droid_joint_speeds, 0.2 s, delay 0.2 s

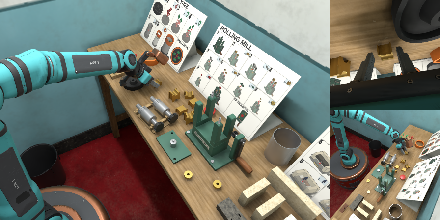R joints -18 3 115 -27 29 41, 748 174 29, 60 -4 -80, 6 100 0, 47. Camera 226 -553 800, 43 53 -73, 77 -64 0

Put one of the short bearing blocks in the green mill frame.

[0.00, 0.00, 0.00, 0.00, 0.00, 0.00, 0.57]
